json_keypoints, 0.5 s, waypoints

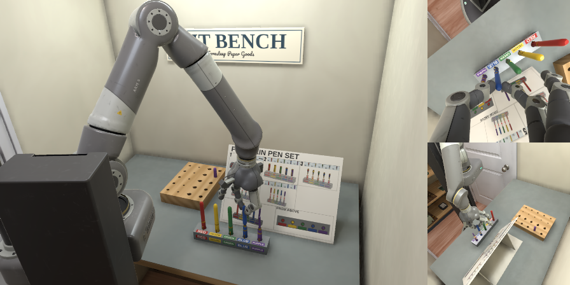R 303 -354 165, 6 5 -100, 79 60 8, 9, tips 0 -18 175, 30 95 176, 0 15 178, -30 95 176. Base. Camera -603 -365 875, 89 10 -45, 8 -100 -6
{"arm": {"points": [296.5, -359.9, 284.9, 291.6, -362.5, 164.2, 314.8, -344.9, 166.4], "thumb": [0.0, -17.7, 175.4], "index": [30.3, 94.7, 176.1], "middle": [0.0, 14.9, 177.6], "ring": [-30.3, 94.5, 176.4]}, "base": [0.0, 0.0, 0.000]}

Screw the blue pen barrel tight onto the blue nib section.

{"arm": {"points": [294.1, -358.3, 274.9, 293.0, -357.8, 154.5, 311.2, -349.7, 156.0], "thumb": [0.0, -8.4, 171.8], "index": [30.3, 94.3, 176.3], "middle": [0.0, 1.1, 171.5], "ring": [-30.3, 94.2, 176.6]}, "base": [-0.1, -0.1, 0.000]}
